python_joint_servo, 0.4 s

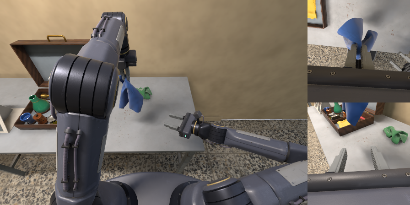R joints 72 68 63 133 30 0 -132, 408 -78 203, 46 84 -29, 87 -49 0, 50. L joints -50 45 -61 69 18 85 0, 525 124 382, 0 0 -100, 4 -100 0, 9. Torso joints 593. Base. Head 0 52. Camera 48 -1 800, 62 0 -78, 0 -100 0
right.servo_j([1.257, 1.190, 1.103, 2.318, 0.517, 0.001, -2.310])
right.gripper.move(0.050)
left.servo_j([-0.881, 0.784, -1.062, 1.199, 0.318, 1.484, -0.005])
left.gripper.move(0.009)
torso.move(0.593)
base.move(0.000, 0.000, 0.000)
head.move(0.000, 0.901)

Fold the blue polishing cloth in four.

right.servo_j([1.303, 1.614, 1.170, 2.355, 0.392, -0.324, -2.440])
right.gripper.move(0.047)
left.servo_j([-0.898, 0.803, -1.108, 1.199, 0.352, 1.495, 0.193])
left.gripper.move(0.005)
